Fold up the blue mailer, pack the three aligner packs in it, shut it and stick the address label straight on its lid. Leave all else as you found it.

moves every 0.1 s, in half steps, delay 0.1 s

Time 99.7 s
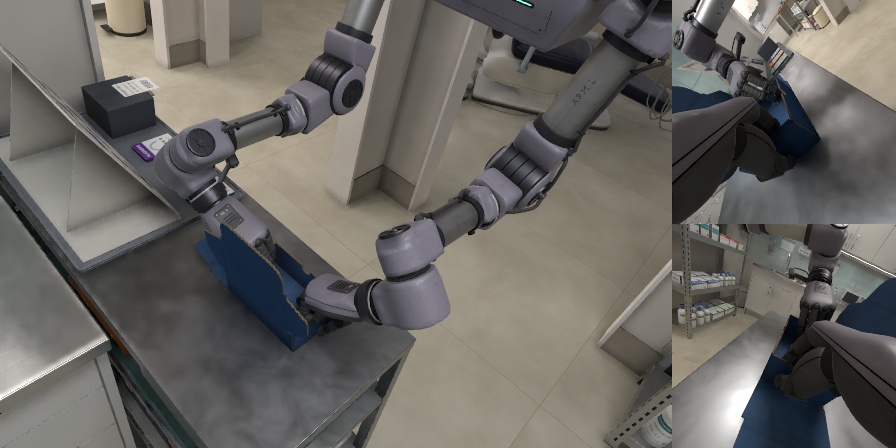C542 R490665401534594503569478431000t515542623i521553625m505553625r488543555l472540550e514609464 L515666370476597494572514432004t515464624i521446624m505445624r488457554l472460551e592613415

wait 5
Rt503519492i499485494m500491496 L508538509t501487496i500505498m500504498
R502500501t501507498i500495499m500497499 L508534506t500496499i500502500m500502500
Rt500499500i500501500m500500499 L506530505505502494500t500501500i500499500m500499500r500500501
R502494501m500501500 L506526505r500500501
R503470502494504505500i500501499 L506522502i500499500m500499500r500500501
R502442504487508511500t500500499m500501500 L506518502502500494500t500500499i500499500m500499500
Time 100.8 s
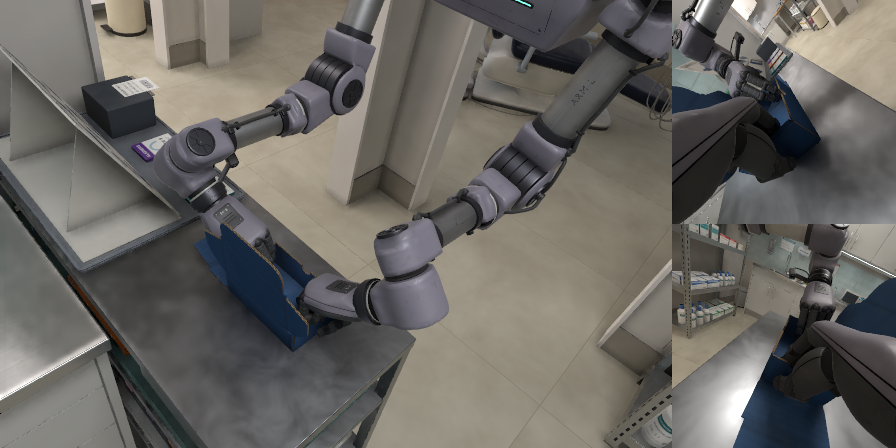C542 R490665401534594503569478431001t516539624i521555626m505555625r488543555l472540550e514609464 L515666370476597494572513432008t515467624i521444625m505444624r488457554l472460551e592613415

R502428507485510514500t500498500i500503500m500503500 L506516502t500502500i500497500m500497500
R496432509484510515500t500493500i501507500m500507500r500499503l500499502 Lt500507500i501490500m500492500r500501502l500501502
R482456521480510517500t500488501i501512500m500510500r500497506l501498505 Lt501509500i501486500m500491500r500501506l501502505
R461482536477512521500t500487501i501512500m500511500r500497507l501498506 Lt500505501i501486501m500493501r500502512l501502506
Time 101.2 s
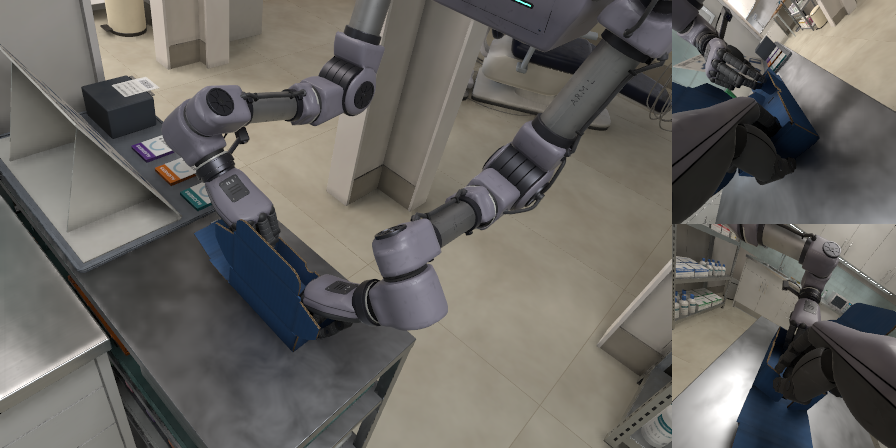C542 R489652401524597492566477429007t515536623i521559626m505558625r488543556l472540551e521612470 L515667369478597494572512432014t515469624i521442624m505440624r488457554l472460551e591613415

R443504550476514522500t500487501i501510500m500511500r500498506l500498505 Li501490501l500501505
R437516553475516524500t500493500r500500504l500499504 Li500500501r501503512l500500504
R435520554472516524500r500500503 Lt500499500i500504500r500501511
R438524551473514523500 Lr500500511
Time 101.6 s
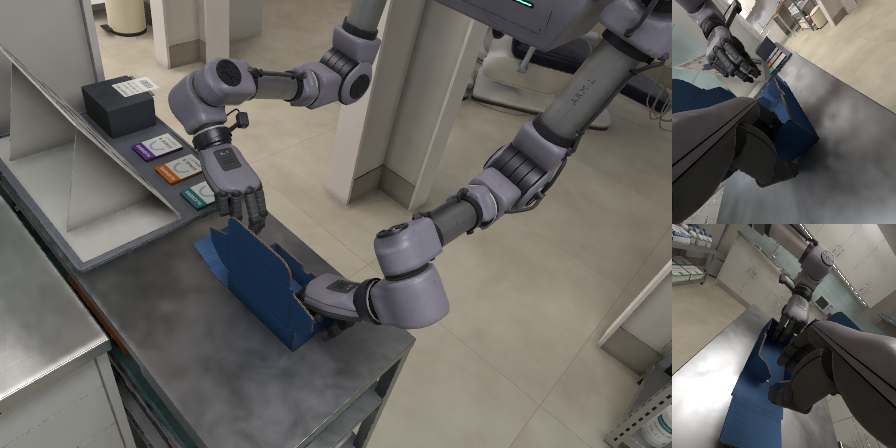C542 R478650409507596474563475427035t515522624i523572626m505572625r489540564l473537558e519614488 L515666369477597494572513432029t515474625i523428625m505433625r489460562l473462558e591613415

R449542542478510516500 Lr500498510
R467562528484506508500 L500520503i500501500r500498510
R485564514490502500500
R495556506494500498500
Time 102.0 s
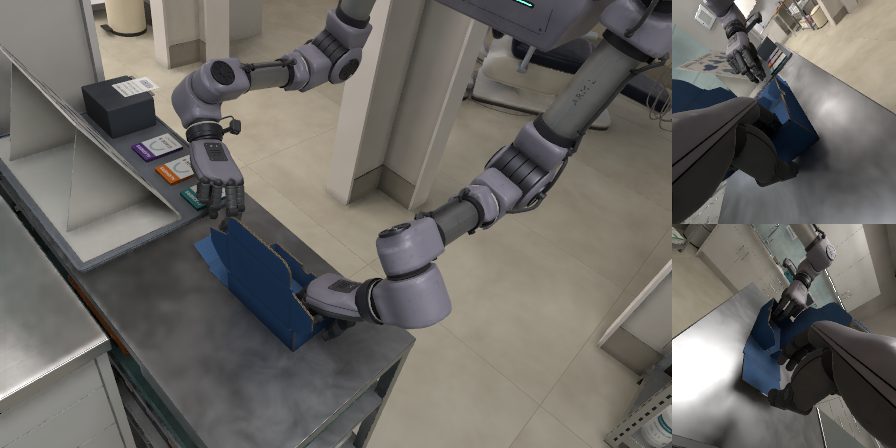C542 R468658417494591459561471426037t515521624i523573626m505573625r489540566l473537559e514613504 L516666369477597494572513432026t515474625i522432625m505433625r489461565l473462559e592613415

R505536496 Lr500497509
R514518488
R520508483500500500500
R527506480t501498501
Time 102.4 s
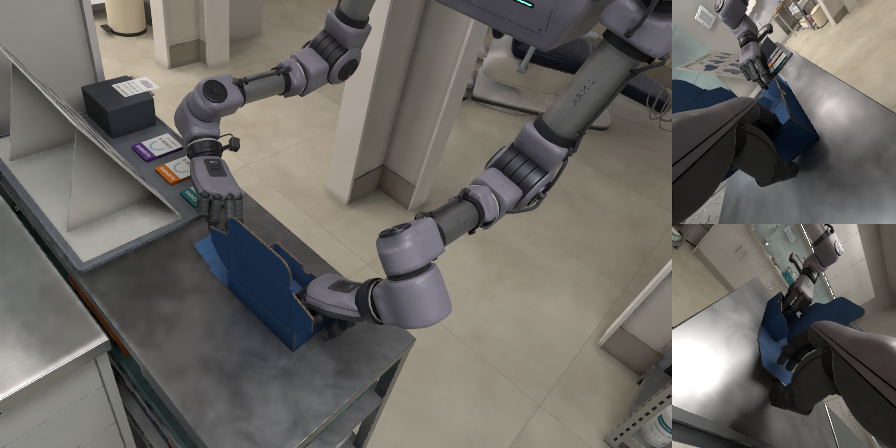C542 R468666416495590456561468427036t514522624i523573626m505573625r489540566l473537559e515613502 L515666369476597494572513432026t515474625i522433625m505433625r489461566l473462559e592613415

R532506476500500497500 Lr500498508
R535504473498500496500t503498501
R536502472
R536496472498498496500t505500501 Lr500498507
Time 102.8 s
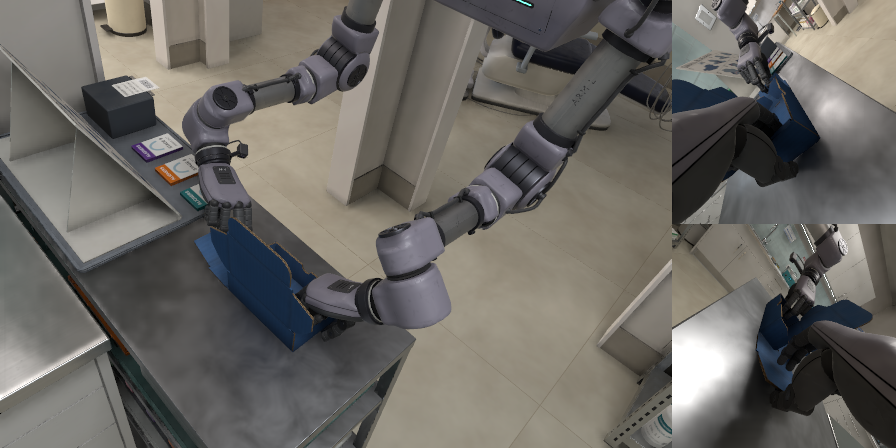C542 R473666411495590456561468427038t512520624i523573626m505573625r489540566l473537559e520614498 L515666369476597494572513432026t515474625i522433625m505433625r489461566l473462559e592613415

R528482478495496494500
R521466485490496493500
R515460489487496491500t502502500 Lr500498507
R518460489485496489500t501503500
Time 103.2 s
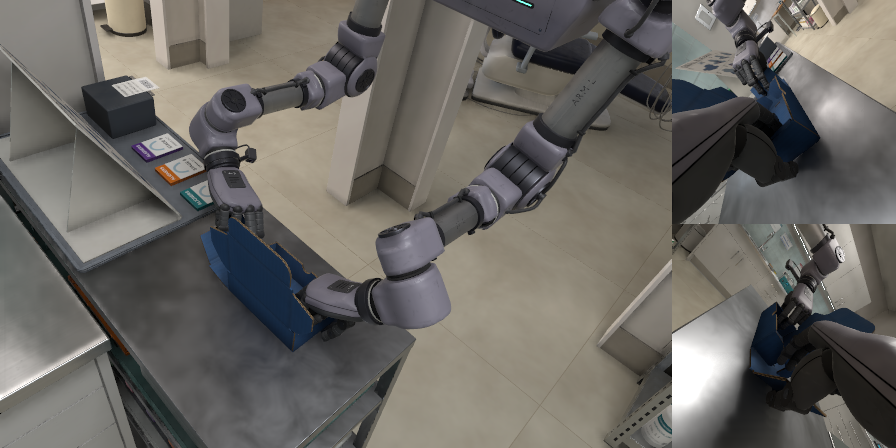C542 R479662406498588452561463430040t516518625i523573625m505573625r489540566l473537559e523615495 L515666369477597494572513432026t515474625i522433625m505433625r489460566l473462559e592613415

R520466483487496491500t501505499
R527476477489496492500t500508499
R534492470492496494500t501513499
R536508467494498495500t501520499
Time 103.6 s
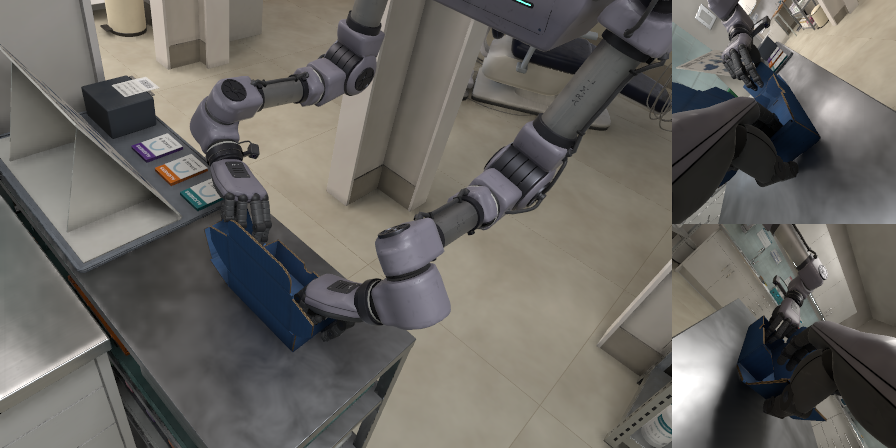C542 R482655403505584445560454435052t515506625i523573625m505573625r489540566l473537559e523615496 L515666369477597494572513432026t515474625i522433625m505433625r489460565l473462559e592613415

R534512468t502526498
R524508478t503527497
R514502491t505528497
R506498499
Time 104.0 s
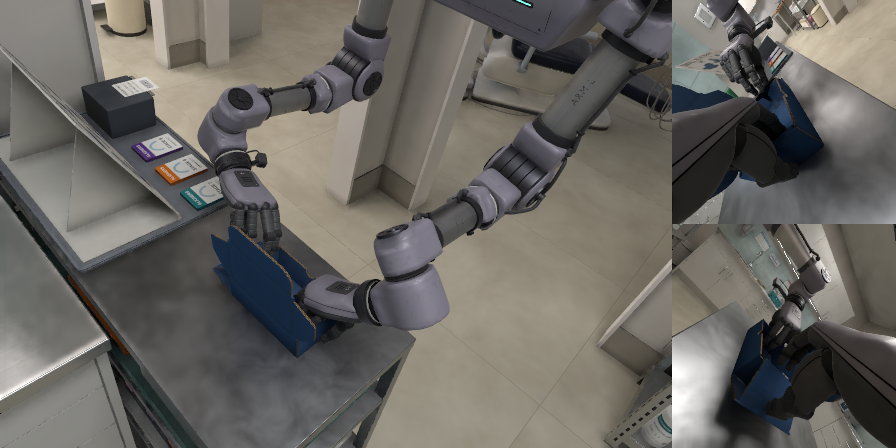C542 R487656399505583444561453436048t512510625i523573625m505573625r489540566l473537559e527615492 L515666369477597494572513432028t515475625i522433625m505433625r489460565l473462559e592613414

R492482511497500498500t507525496 Lr500499508
R477468525496502499500t507522496 Lt501497499
R460458540493508502500t504508498 Lr500499508
R451460551492512504500t501498501 Lt501497499
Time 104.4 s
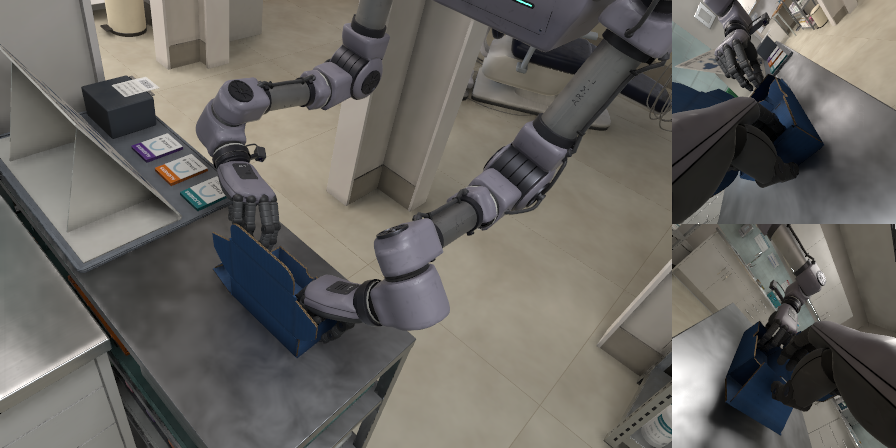C542 R485652401505582443560452436024t517534622i523573625m505573625r489540566l473537559e525615495 L515666369477597494572512432027t515475625i522433625m505433625r489460565l473462559e591613415

R445470559494512505500t498488503
R437478565497510508500t497487503
R435486569500508507500t497489502 Lt501497500r500500508
R438488564502508507500
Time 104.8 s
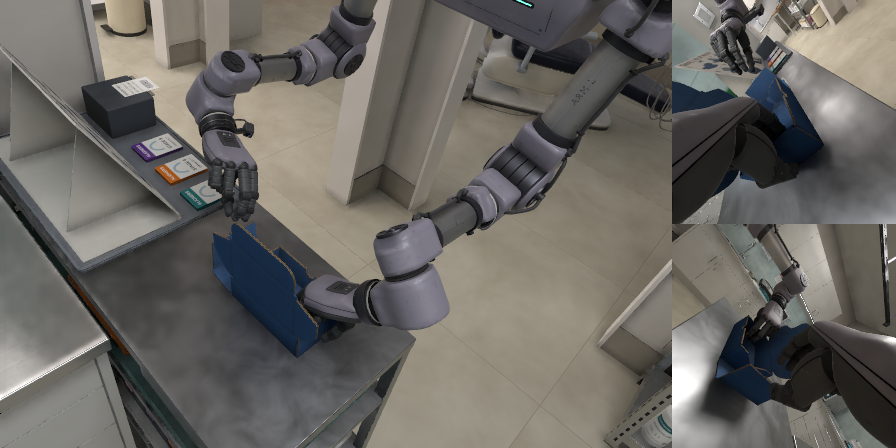C542 R473645411497580440557452434032t517526624i523573625m505573625r489540566l473537559e516611512 L515666369477597494572512432027t515475624i522433625m505433625r489460565l473462559e591613415

R459494542 Lt501496500
R484498518
hold
hold
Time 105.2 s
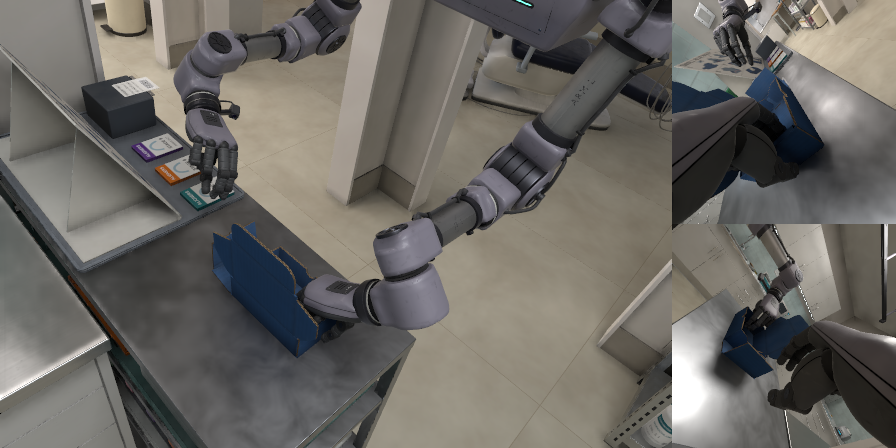C542 R465643420493580441556454431037t515521625i523573625m505573625r489540566l473537559e508606522 L515666369477597494572512432027t515475625i522433625m505433625r489461565l473462559e591613415

Lt501495499
hold
R502500504
R501502506
R501502506
Lr500500507
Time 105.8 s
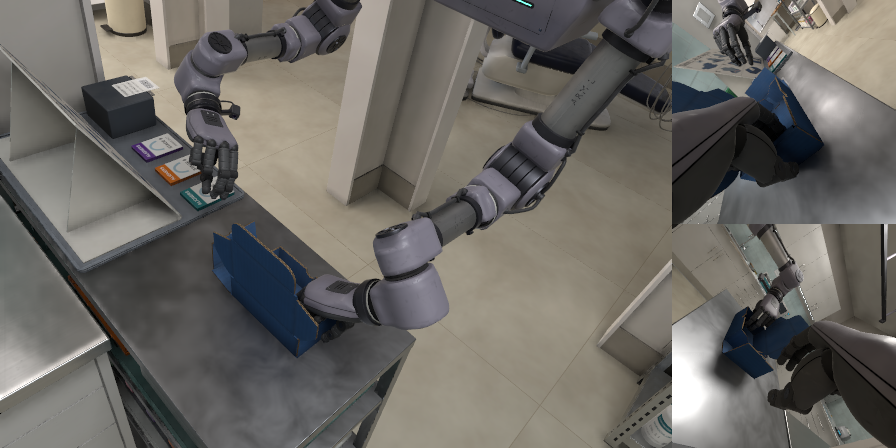C542 R465643420493580441556454431037t515521625i523573625m505573625r489540566l473537559e508606522 L515666369478597493572512432027t515474625i522433625m505433625r489461566l473462559e591613415

Lt501495498
hold
R503518500506500502500
R504548491519498504500 Lt501494499
R506568485526498505500
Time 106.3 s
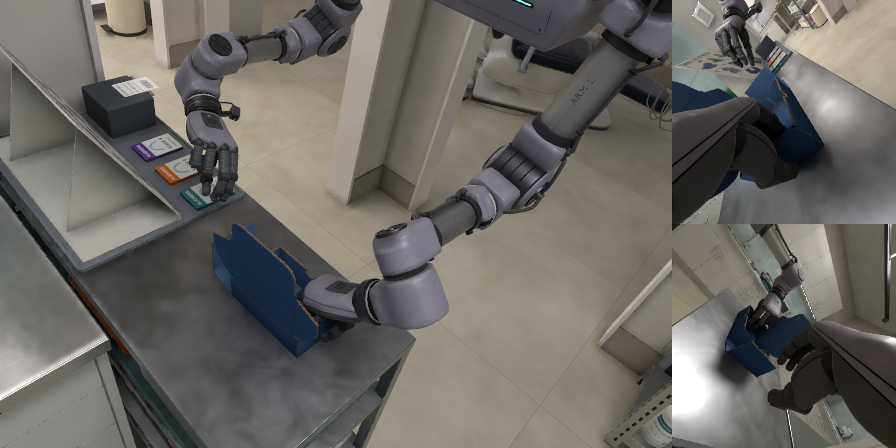C542 R465646420492582443557457430037t515521625i523573625m505573625r489540566l473537559e508607521 L515666369478597493572512432027t515475624i522433625m505433625r489461565l473462559e591613415

R507572483529498504500
R511566488527500507500 Lt501493499
R513560489522500507500
R517546487516500505500
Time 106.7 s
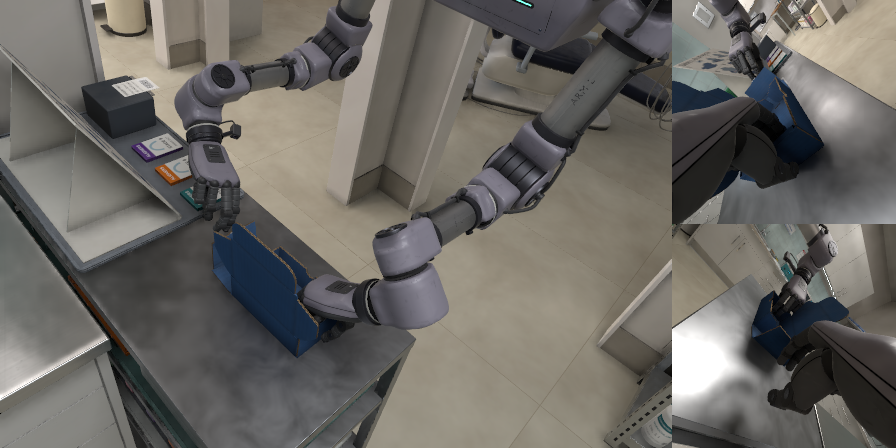C542 R466660417489591459559473424037t515521625i523573625m505573625r489540566l473537559e515612506 L515666369478597493572512432027t515474624i522433625m505433625r489461565l473462559e591613415

R519528484
R521514481500498500500
R521504485495498496500 Lt500493499
R521494485489498495500
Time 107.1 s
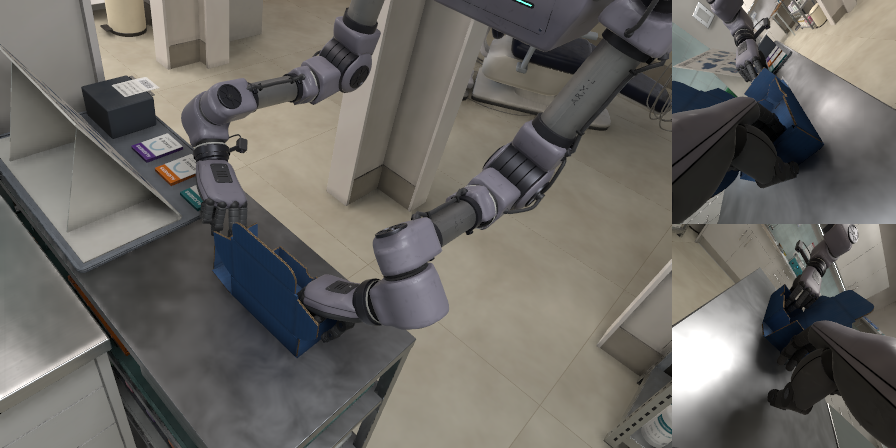C542 R470666413489592463560476423037t515521625i523573625m505573625r489540566l473537559e520614498 L515666369478597493572512432027t515474624i522433625m505433625r489461565l473462559e591613415

R519486487482498491500
R515480489477498491500
R515480489474496491500m500501500 Lt501493499
R521482485472496492500
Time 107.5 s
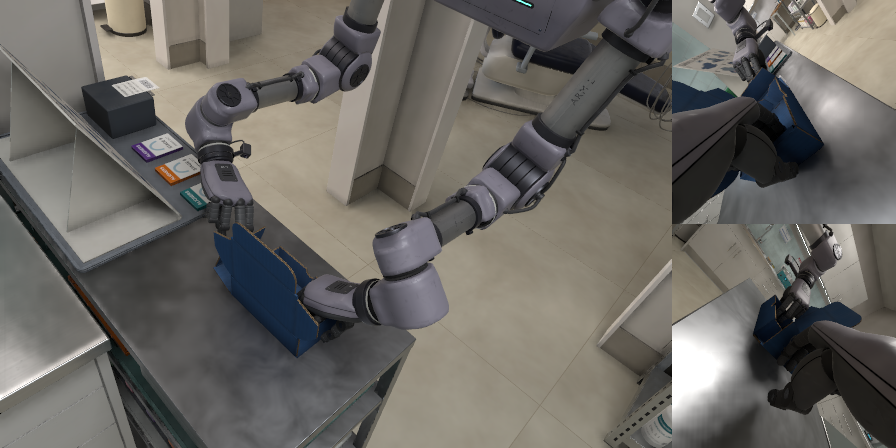C542 R474662410494587451559463428036t515521625i523571625m505572625r489540566l473537559e520614500 L515666369478597493572512432026t515474625i522433625m505433625r489461565l473462559e591613415

R522486484472494492500i500503500 Lt501492499
R524486481476494492500i500505501
R523488479482492491500
R524488478487492491500i501507501 Lt501492498
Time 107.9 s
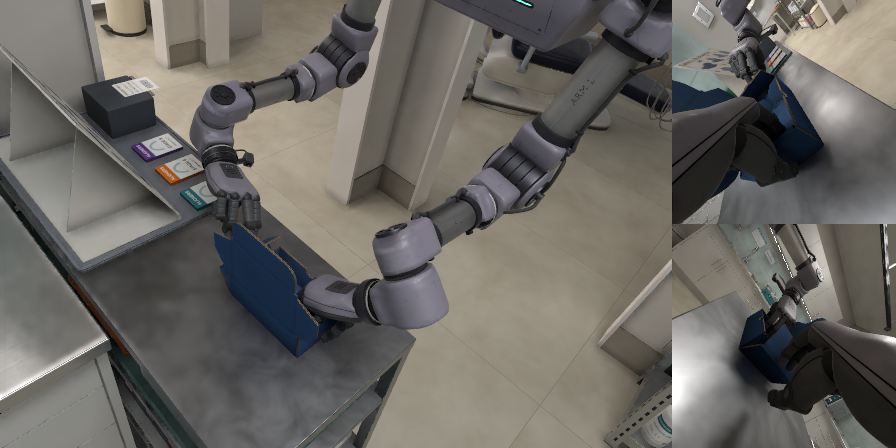C542 R478658405501577436559448439036t515520625i522569625m505573625r489540566l473537559e519614502 L515666369478597493572512432026t515474625i522433625m505433625r489461565l473462559e591613415

R521488478493490492500i501506501 Lr500499507
R522488477496490495500
R524490478498488496500i500503500
R526496475504486498500
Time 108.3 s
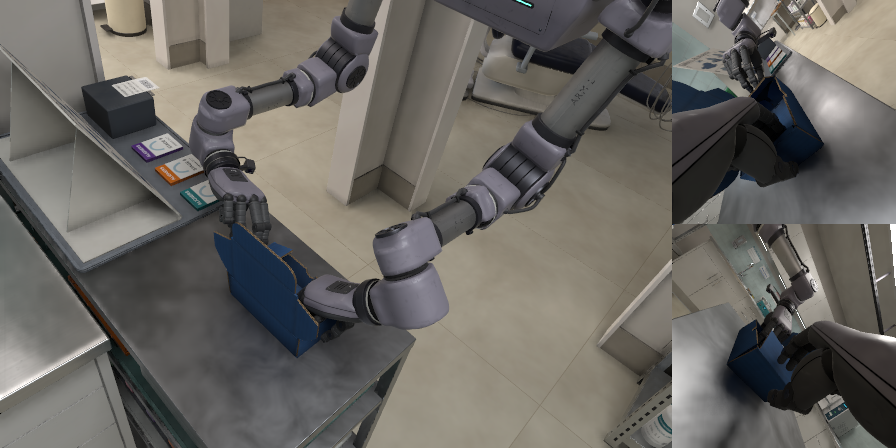C542 R483656400509573432561442446039t515520625i523575626m505573625r489540566l473537559e518614497 L515666369478597493572512432026t515474625i522433625m505433625r489460565l473462559e591613415

R527500470513484499500
R527508470522484501500i500499500
R519516477530486507500
R512522487536490512500i500497500
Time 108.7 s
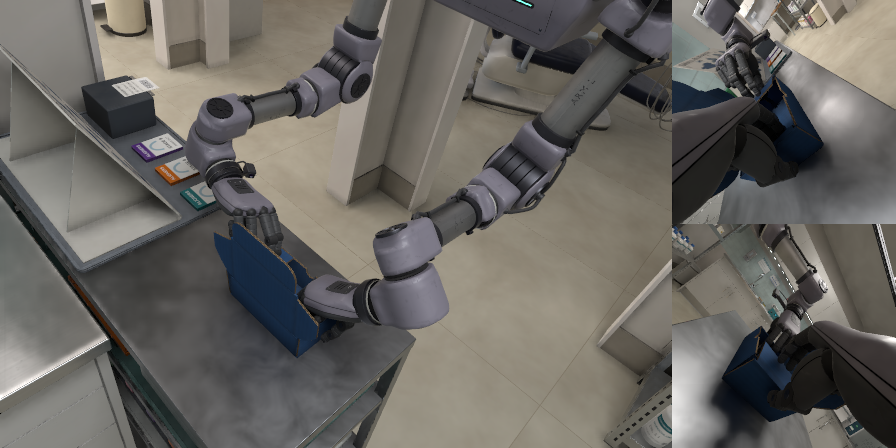C542 R488656394516579441567447447040t515519625i523576626m505573625r489540566l473537559e520614487 L515666369478597493572512432026t515474625i522433625m505433625r489460565l473462559e591613415

R505524496538498516500 Lr500500507
R502522501535502516500t500502500i500497500
R500518507529502514500
R498514509523502512500t500501500
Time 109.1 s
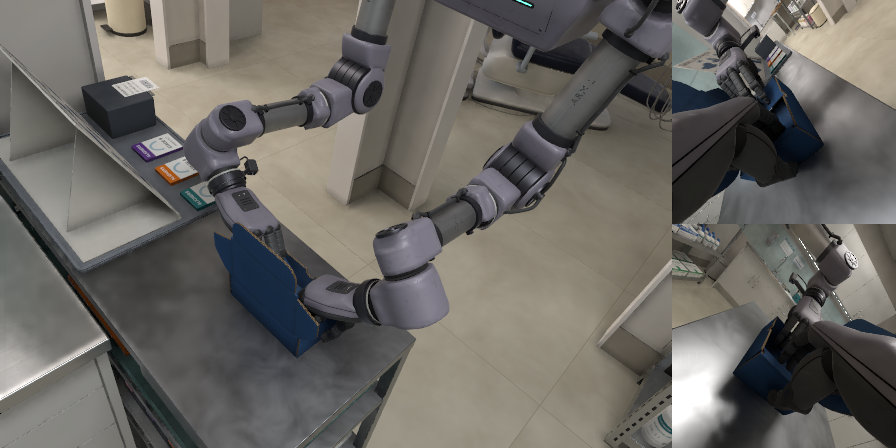C542 R489661393509592462572468438038t515521625i523574626m505573625r489540566l473537559e525614476 L515666369478597493572512432026t515474625i522433625m505433625r489460565l473462559e591613415

R500512510521502513500i500497500
R501514508517504510500
R502518507511508508500
R502520507505508506500i500497499
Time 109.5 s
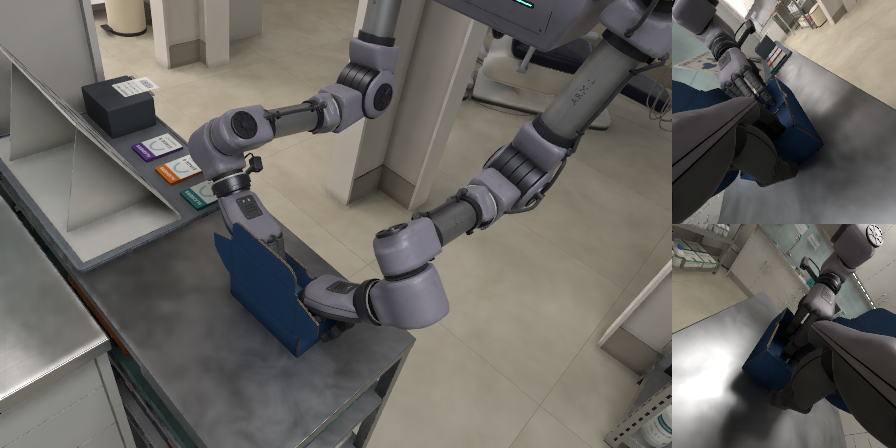C542 R488663394501597475572481433038t515521625i523574626m505573625r489540566l473537559e529613471 L515666369478597493572512432026t515474624i522433625m505433625r489460565l473462559e591613415

R504520505
R501516506502500501500 Lt501493498
R501512506r500500501
hold
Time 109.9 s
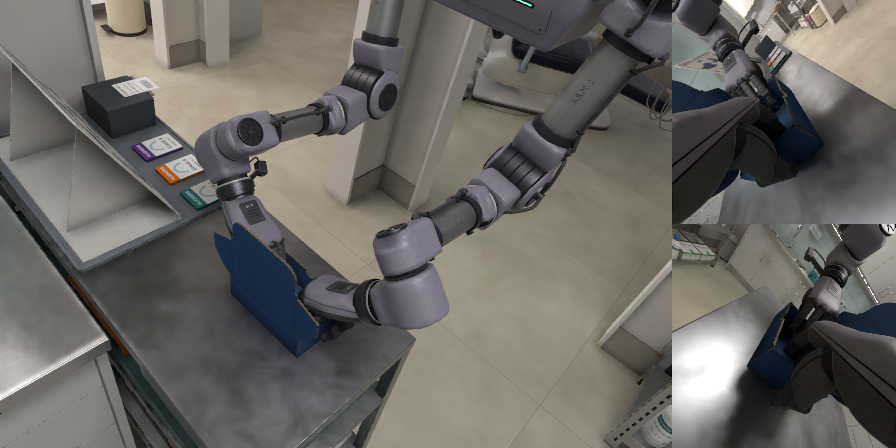C542 R489666394499597476571484431037t515521625i523572625m505573625r489540564l473537559e532613470 L515666369478597493572512432026t515474624i522433625m505433625r489460565l473462559e591613415

hold
R500506507503500500500t500504500i500501500m500497500
R497500508t500506500m500495500
R495498506503500500500m500499500
R496498505t500505500i500501501m500500499
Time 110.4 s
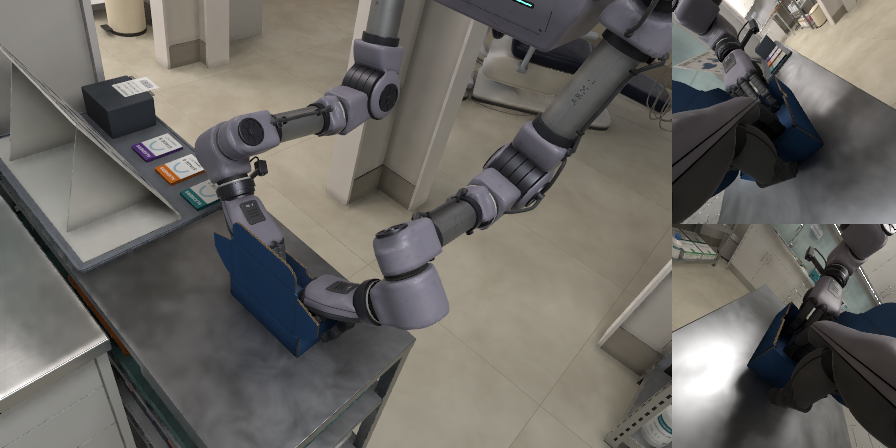C542 R489666395498597476571485431034t515524625i523574625m505572626r489540565l473537559e532613470 L515666369478597493572512432026t515474624i522433625m505433625r489460565l473462559e591613415

R496498505502500501500t500505499i500501500m500500499 Lr500501507
Rt500505500
Rt500504500m500499500
R500500503i500499500m500499500
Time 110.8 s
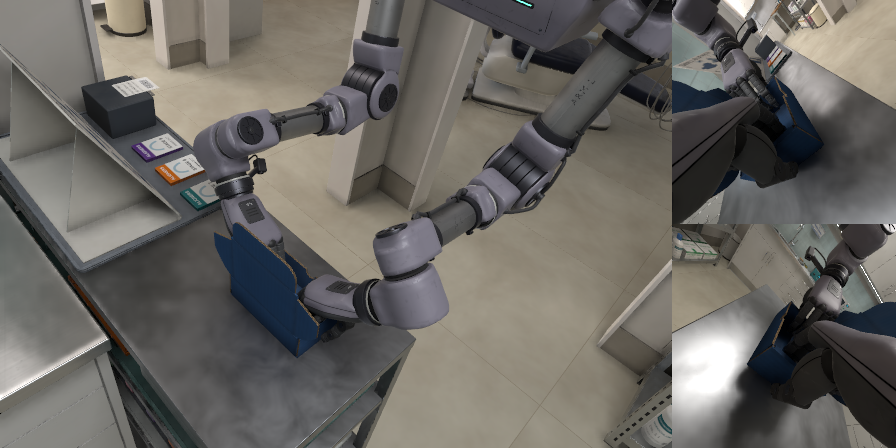C542 R488665395497597478571486431030t515530624i523576625m505575625r489540566l473537559e532612470 L515666369478597493572512432026t515474624i522433625m505433625r489461565l473462559e591613415

Rt500504500i500500501
Ri500500501
Rt500504500i500499500 Lt501492499r500500507
Rt500504500
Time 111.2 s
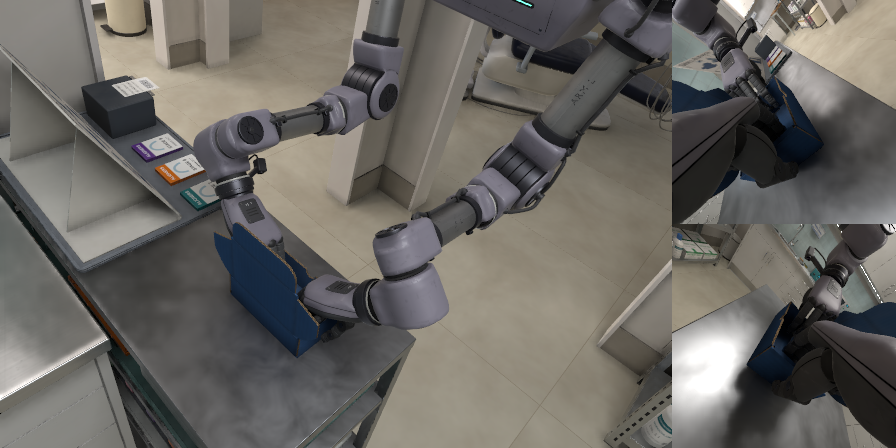C542 R488665395497597477571486431027t515534625i523577626m505575626r489540566l473537559e532612470 L515666369478597493572512432026t515474624i522433625m505433625r489461565l473462559e591613415

Rt501509496i499492498m500494498r500500499
Rt502520491i499486497m500488496r500500497l500500498
Rt504528486i499482496m500484494 Lr500499506
Ri499487497m500488496r500500497l500500497
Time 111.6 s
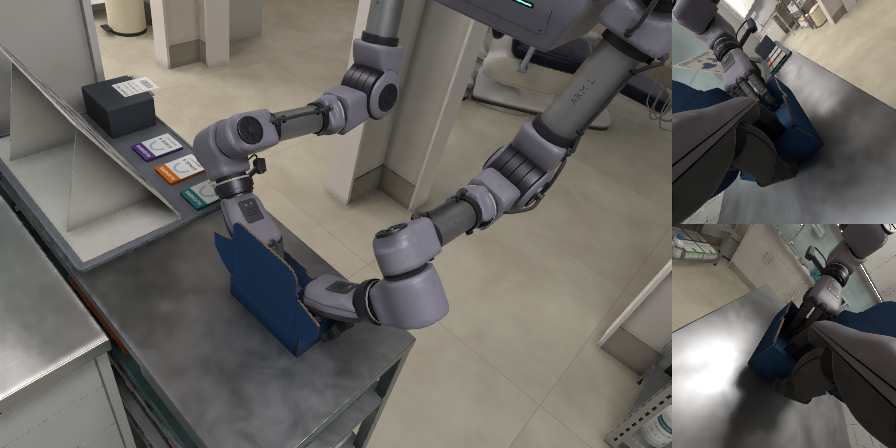C542 R488665395497597478571486431018t515538623i523571625m505571624r489540564l473537558e532612470 L515666369478597493572512432026t515474625i522433625m505433625r489461565l473462559e591613415

Rr500500497
Rl500500498 Lr500499507
Rt504525488r500500497l500500498 Lt502492498
Rl500500498
Rr500501497l500501498
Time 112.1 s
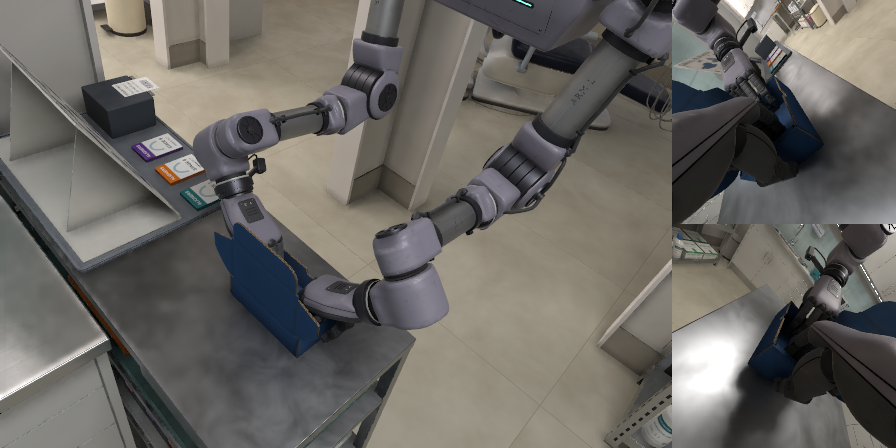C542 R488665395497597478571486431017t515539623i523571625m505570624r489540560l473537554e532612470 L515666369478597493572512432026t515474624i522433625m505433625r489461565l473462559e591613415

R500500503496500495500 Lt501492498
R500500503492500491500
R499500504489500487500r500501498l500501498
R502500504489500487500
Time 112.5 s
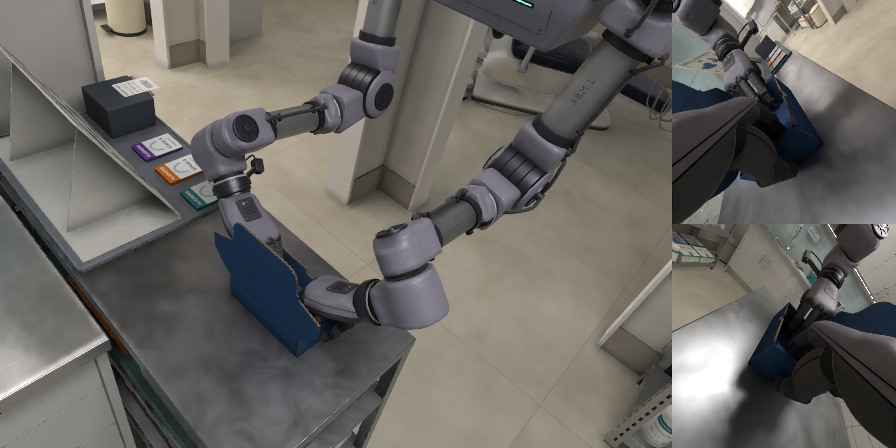C542 R488665395501597474570481431016t514539623i523571625m505570624r488541557l473538553e530613471 L515666369478597493572512432026t515474624i522433625m505433625r489461565l473462559e591613415

R500500503490500490500
R500500503493500492500
Rm500488496r500501500l500501500
hold
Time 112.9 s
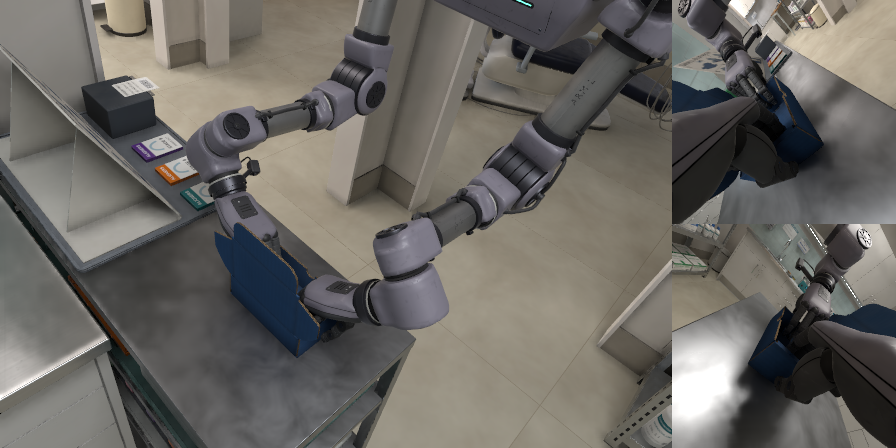C542 R487665395507595469569473433015t514540622i523570625m505570624r488542556l473539551e526613474 L515666369478597493572512432026t515474624i522433625m505433625r489460565l473462559e591613415

R503500502498500499500
Lr500499508
hold
hold
